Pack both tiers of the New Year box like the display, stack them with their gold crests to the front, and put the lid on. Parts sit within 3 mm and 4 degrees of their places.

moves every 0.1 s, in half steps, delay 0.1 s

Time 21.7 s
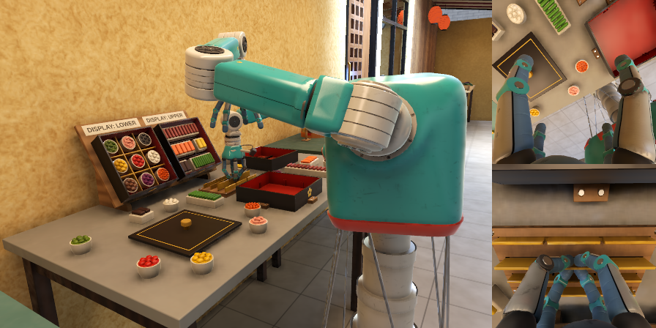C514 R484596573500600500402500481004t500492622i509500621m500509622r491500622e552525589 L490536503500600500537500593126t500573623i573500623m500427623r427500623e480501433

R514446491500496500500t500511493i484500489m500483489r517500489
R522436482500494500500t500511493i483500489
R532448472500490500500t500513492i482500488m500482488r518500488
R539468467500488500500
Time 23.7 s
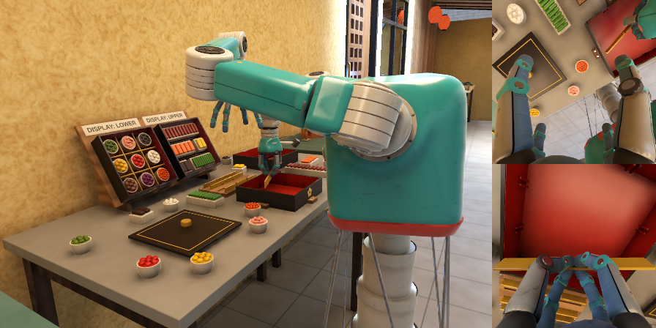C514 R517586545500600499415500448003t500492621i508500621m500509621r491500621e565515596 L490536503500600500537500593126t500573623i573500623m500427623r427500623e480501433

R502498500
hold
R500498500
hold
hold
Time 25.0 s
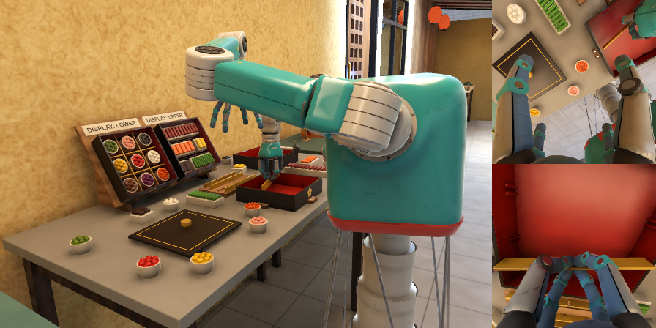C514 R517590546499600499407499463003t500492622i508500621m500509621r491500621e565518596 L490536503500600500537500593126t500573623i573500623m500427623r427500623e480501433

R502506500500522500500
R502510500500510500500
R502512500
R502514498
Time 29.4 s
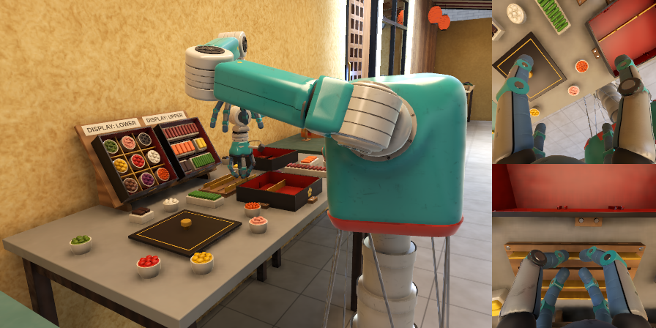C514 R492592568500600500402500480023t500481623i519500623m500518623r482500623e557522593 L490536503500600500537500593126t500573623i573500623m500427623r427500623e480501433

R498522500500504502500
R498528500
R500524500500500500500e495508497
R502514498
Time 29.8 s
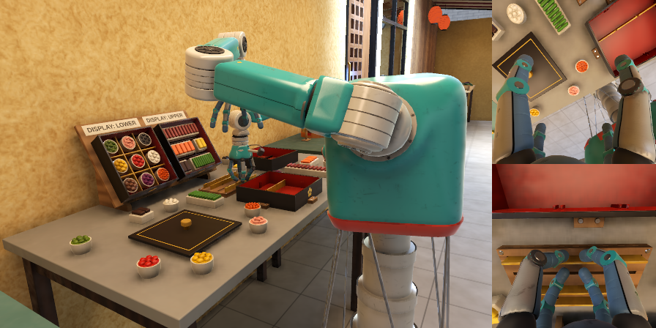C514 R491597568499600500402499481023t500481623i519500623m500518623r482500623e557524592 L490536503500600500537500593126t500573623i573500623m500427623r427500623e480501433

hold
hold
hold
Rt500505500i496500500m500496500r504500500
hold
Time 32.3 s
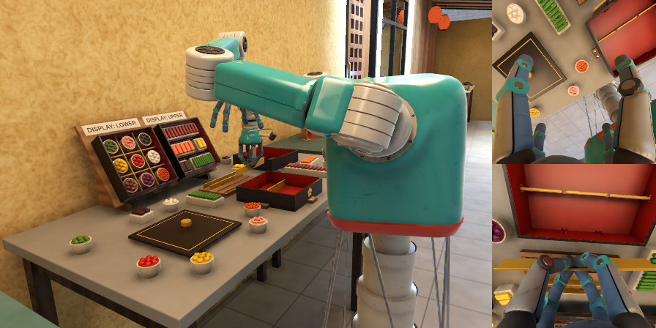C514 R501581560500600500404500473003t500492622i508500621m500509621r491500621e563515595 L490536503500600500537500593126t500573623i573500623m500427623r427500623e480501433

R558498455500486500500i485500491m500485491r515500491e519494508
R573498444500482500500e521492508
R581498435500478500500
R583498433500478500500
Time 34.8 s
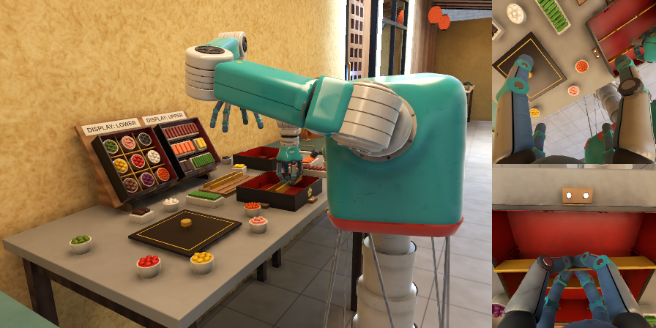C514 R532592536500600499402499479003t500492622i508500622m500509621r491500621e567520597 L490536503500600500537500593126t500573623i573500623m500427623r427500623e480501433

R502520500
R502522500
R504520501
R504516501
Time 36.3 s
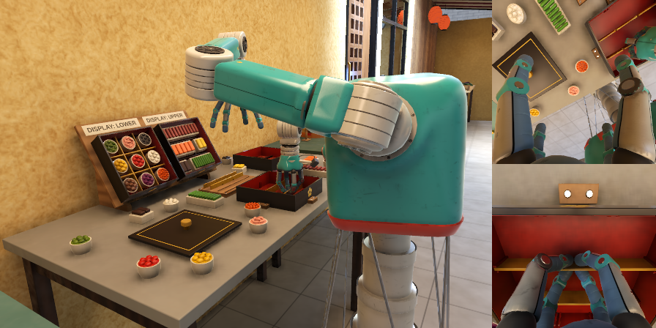C514 R533599536500600499402500480010t500489622i511500622m500512622r488500622e566524597 L490536503500600500537500593126t500573623i573500623m500427623r427500623e480501433

Rt500493501i507500501m500507501r493500501
Rm500504501r496500501
Rm500502501r498500501
R500496498 L500498498
R500486498 L495502493
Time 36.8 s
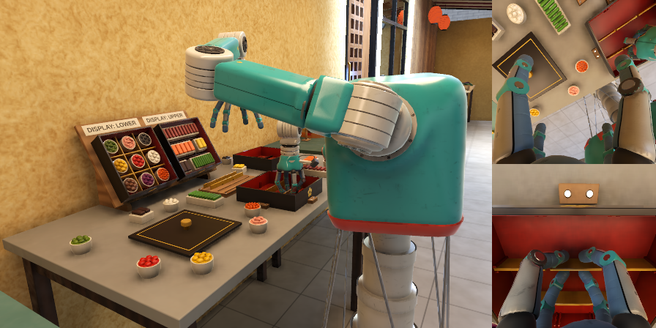C514 R533599536500600499402500480023t500482623i518500623m500518623r482500623e566524597 L490536503500600500537500593126t500573623i573500623m500427623r427500623e480501433

R500474500 L487508483e490496478
R502468500 L474520468e483494464
R502466500 L461528453
R493458505 L445540438
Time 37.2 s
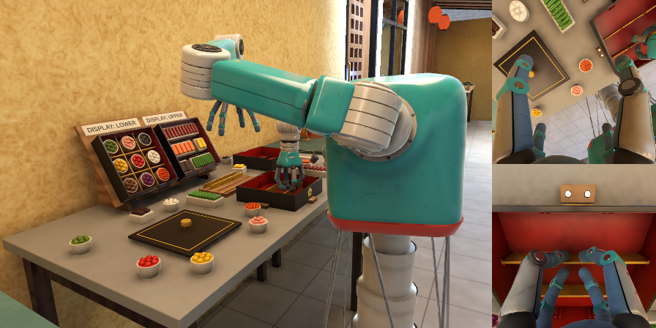C514 R532595536500600499402500480024t500481623i518500623m500519623r481500623e567521597 L487539499499600500537500593126t500573623i573500623m500427623r427500623e478500429

R483454511 L433548427
R474462519 L429548420
R468476524 L427546418
R467490524 L427544418
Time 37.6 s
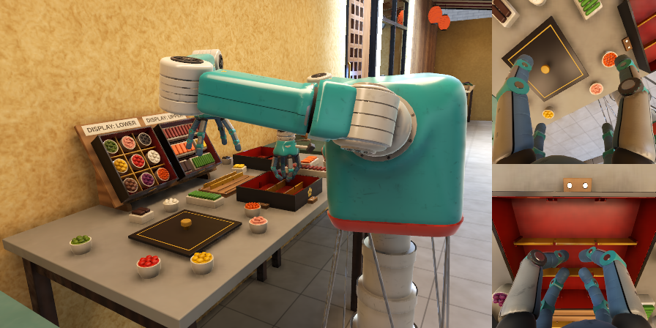C514 R529587539500600499402499480024t500481623i518500623m500519623r481500623e568516597 L472549484500600500537500593126t500573623i573500623m500427623r427500623e471507412

R466496526 L427544420
R454498535 L434552425500500500500
R439498547 L444562435
R420498559 L460568455
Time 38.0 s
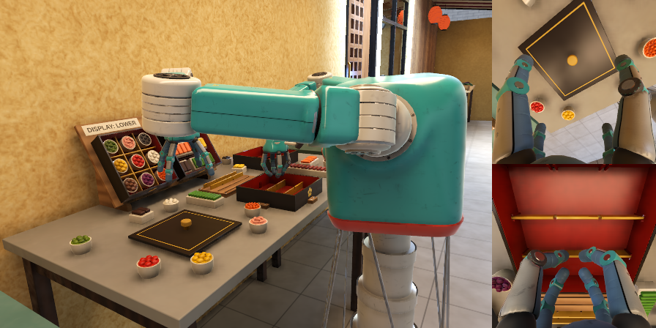C514 R520586546500600499402500480024t500481623i518500623m500519623r481500623e568516597 L456560467500600500537500593126t500573623i573500623m500427623r427500623e468514395

R408496569e470504488 L479564475
R405496572e463502480 L492548490
R405496572 L498528498
R410496569 L502512500
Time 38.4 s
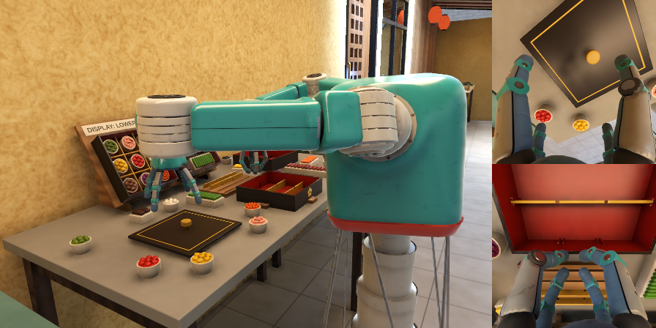C514 R500586560500600499402500480024t500481623i518500623m500519623r481500623e562517595 L450574460500600500537500593126t500573623i573500623m500427623r427500623e468521390

R420498563
R437508550
R454518535 L502496498
R476524519
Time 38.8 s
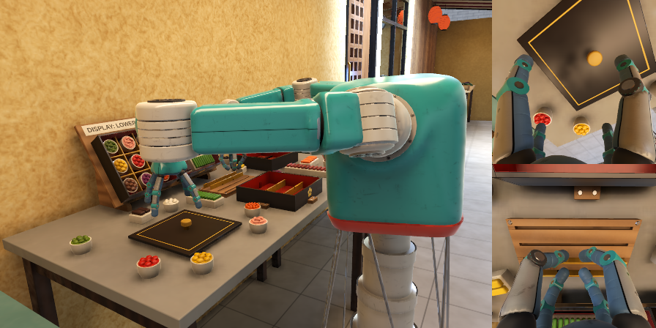C514 R482587574500600499402500479024t500481623i518500623m500519623r481500623e552521589 L450576460500600500537500593126t500573623i573500623m500427623r427500623e468522390

R493522507
R500512502
hold
hold
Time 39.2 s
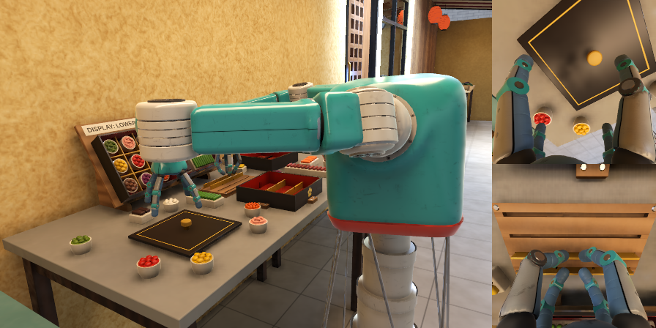C514 R479592577500600500402500480024t500481623i518500623m500519623r481500623e549524587 L450576460500600500537500593126t500573623i573500623m500427623r427500623e468522389

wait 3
L502494500
hold
hold
L502496498
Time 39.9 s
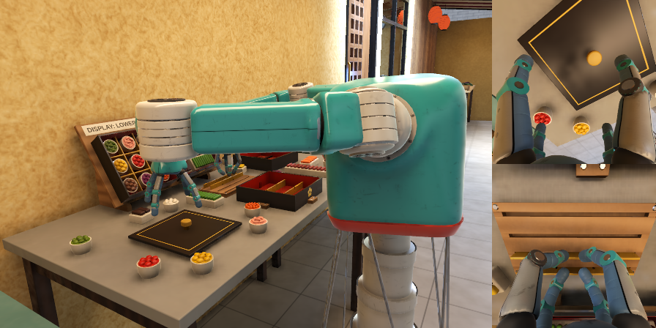C514 R479592577499600500402499480024t500481623i518500623m500519623r481500623e549524587 L450576460500600500537500593126t500573623i573500623m500427623r427500623e468522390

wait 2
R500502500500502500500
R498510502
R498522500
R498528500
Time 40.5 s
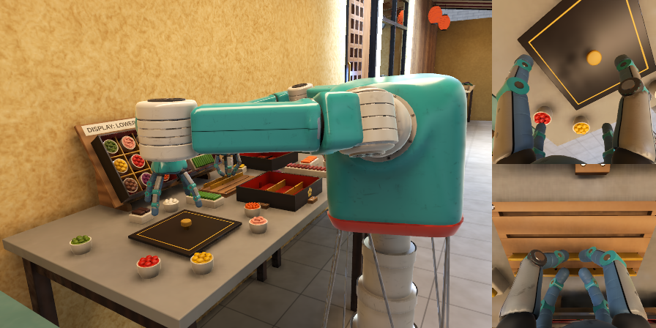C514 R478594577499600500402499481024t500481623i518500623m500519623r481500623e549525587 L450576460500600500537500593126t500573623i573500623m500427623r427500623e468522390

R500522500
R500514500
hold
R502500498
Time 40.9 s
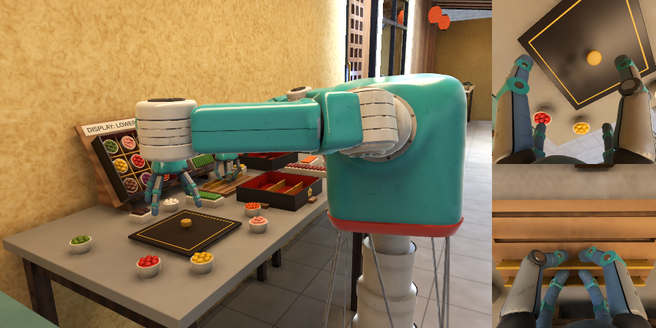C514 R478599577500600500402499480024t500481623i518500623m500519623r481500623e548528586 L450576460500600500537500593126t500573623i573500623m500427623r427500623e468522389

hold
hold
Rt500504500i497500500m500497500r503500500
Rt500505500i496500500m500496500r504500500
Ri496500500m500496500r504500500
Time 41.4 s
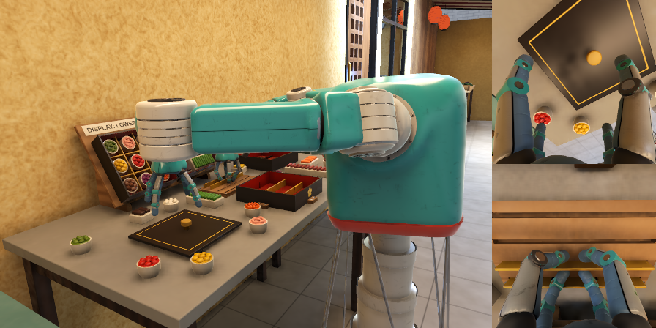C514 R478599577499600500402499480021t500483623i517500623m500518623r482500623e548528586 L450576460500600500537500593126t500573623i573500623m500427623r427500623e468522389

Rt500505500i496500500m500495500r505500500
Rt500505500i496500500m500495500r505500500
Ri495500500m500495500r505500500
Rt500503499i495500498m500495498r505500498
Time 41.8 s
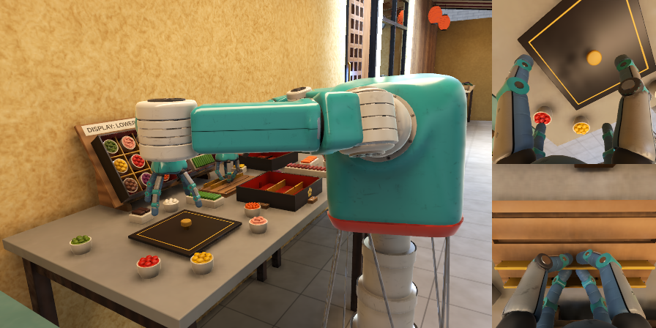C514 R478599577499600500402499480010t500489623i513500623m500513623r487500623e548528586 L450576460500600500537500593126t500573623i573500623m500427623r427500623e468522389

Rt500510495i486500492m500486492r515500492
R502494500t500515490i479500485m500478485r522500485
R502486500t500513491i483500489m500482488r518500488
R500476498t500511493i486500491m500485491r515500490
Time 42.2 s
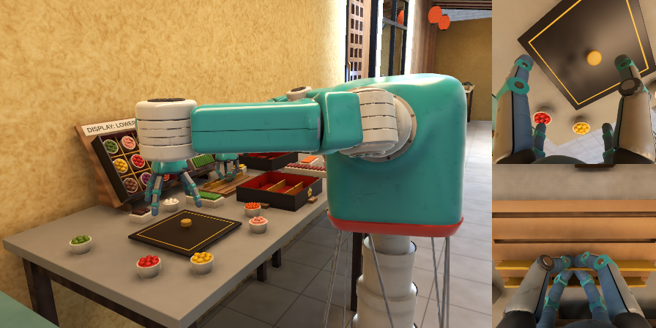C514 R478599577499600500402499481003t500492622i508500621m500509621r491500622e548528586 L450576460500600500537500593126t500573623i573500623m500427623r427500623e468522389

R502466498e502478502
R505458497500498500500t500512493i484500490m500483489r517500489
R513440488500488500500t500512492i483500489m500482488r518500488
R521428480500476500500
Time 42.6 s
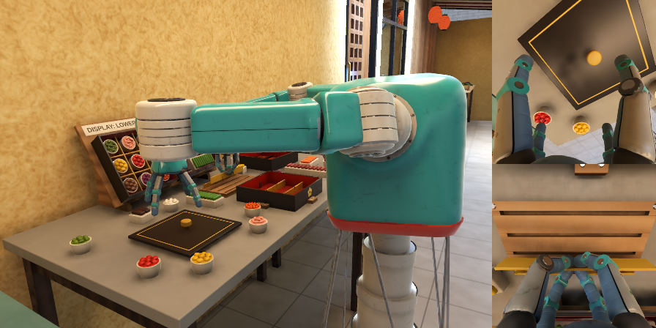C514 R478591577500600500402500479003t500492622i508500621m500509621r491500622e548524587 L450576460500600500537500593126t500573623i573500623m500427623r427500623e468522389

R528440471500464500500
R535466466500456498500
R531484470500460498500t500513492
R526492473498466500500r519500488
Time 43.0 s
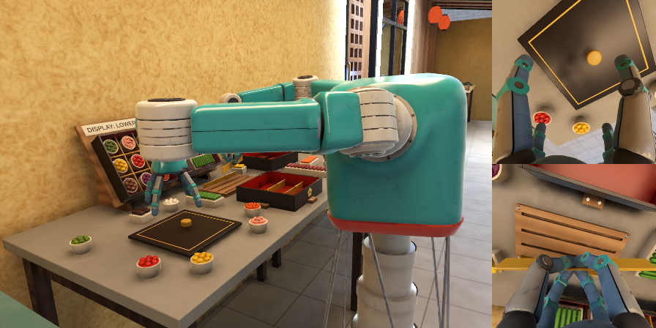C514 R485581570500600500412500452003t500492622i508500621m500509621r491500622e553518590 L450576460500600500537500593126t500573623i573500623m500427623r427500623e468522389

R534496464498458500500m500481488e518490512
R544498456500444500500
R549496451500438498500
R547496452500442498500
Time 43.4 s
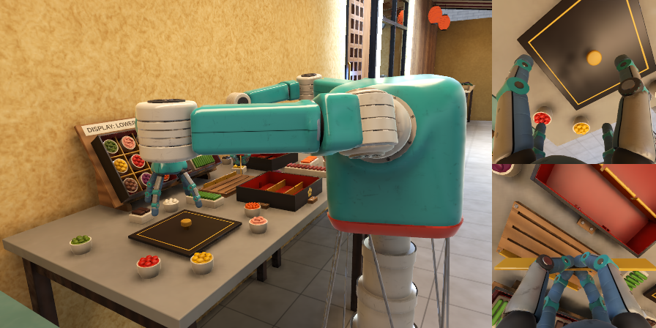C514 R492580562500600500435500424003t500492622i508500621m500509621r491500622e557516592 L450576460500600500537500593126t500573623i573500623m500427623r427500623e468522390

R536498463500454500500
R528498471500464500500
R531498468500460500500i484499490m500482489r518499488
R539498461498450500500
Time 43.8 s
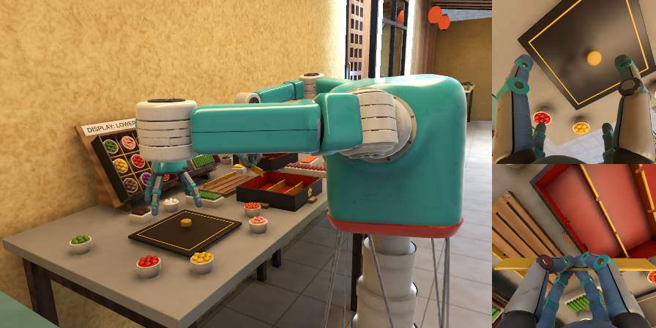C514 R500580554500600500465500406003t500492622i508500621m500509621r491500622e559516593 L450576460500600500537500593126t500573623i573500623m500427623r427500623e468522390

R544498454498442500500e504494501
R549498449500438498500
R550498447500436500500
R547500448500436500500
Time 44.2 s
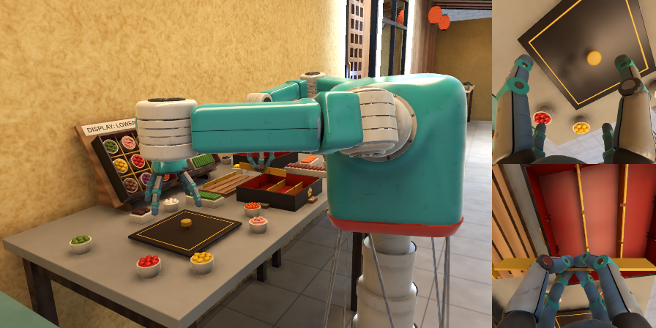C514 R510580543501600500510500401003t500492622i508500621m500509622r491500622e560515594 L450576460500600500537500593126t500573623i573500623m500427623r427500623e468522390

R544506454500442500500
R539514461500450500500i484499491m500483489r517499489
R526522475500468500500
R511524488500488498500
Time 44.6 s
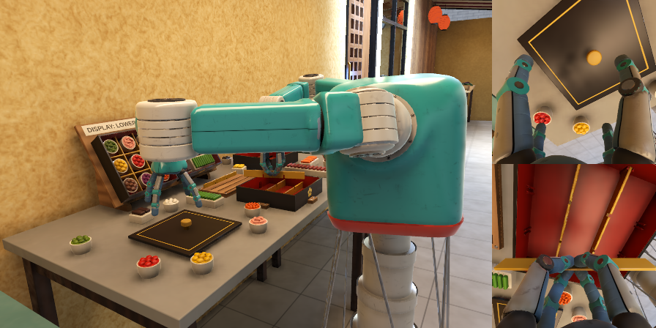C514 R519583534500600500550500413003t500492622i508500621m500509622r491500622e559517593 L450576460500600500537500593126t500573623i573500623m500427623r427500623e468522390

R503514496t500512493i485499491r517499489
R502502498500500500500
Ri485499491m500484490r517499489
Rt500511493i486499492r516499490
